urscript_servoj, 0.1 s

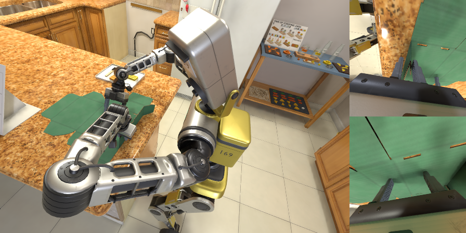R joints 102 35 -112 90 -59 52 -45, 492 -75 18, 3 48 -88, -100 5 0, 80. L joints 117 41 -113 128 -82 57 -11, 353 74 59, 13 -28 -95, 99 -4 15, 23. Torso joints 391. Base. Camera 77 496 677, 11 -71 -69, -95 -28 13
servoj([1.7724, 0.6185, -1.9624, 1.5695, -1.0365, 0.9142, -0.7874]) # right
rq_move(69) # right
servoj([2.0447, 0.7118, -1.9788, 2.2278, -1.4321, 0.9967, -0.1844]) # left
rq_move(201) # left
set_torso([0.391])
set_base([0.000, 0.000, 0.0000])

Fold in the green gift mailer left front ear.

servoj([1.7477, 0.6020, -1.9822, 1.5602, -1.0602, 0.8885, -0.7852]) # right
rq_move(70) # right
servoj([2.0370, 0.7120, -1.9754, 2.2115, -1.4050, 1.0081, -0.2171]) # left
rq_move(108) # left
set_torso([0.390])
set_base([0.000, 0.000, 0.0001])
